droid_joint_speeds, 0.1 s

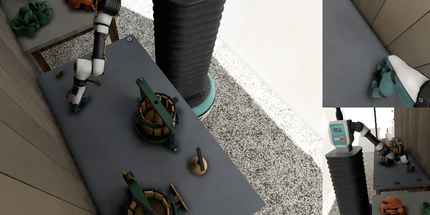R joints -12 45 52 24 -23 49, 244 -694 -4, 0 0 -100, 61 -80 0, 22, tips 16 21 106, 17 72 107, 6 44 74, -10 40 66, -21 39 60. Torso joints 459. Base. Camera 976 -535 1104, -45 17 -87, 36 93 -1

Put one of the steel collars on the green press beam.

[0.00, 0.00, 0.00, 0.00, 0.00, 0.00, 0.84, 0.005, 0.026, 0.000, 0.008, -0.026, -0.001, 0.000, 0.000, 0.000, 0.000, 0.000, 0.000, 0.000, 0.000, 0.000, 0.000, 0.000, 0.000, 0.00]
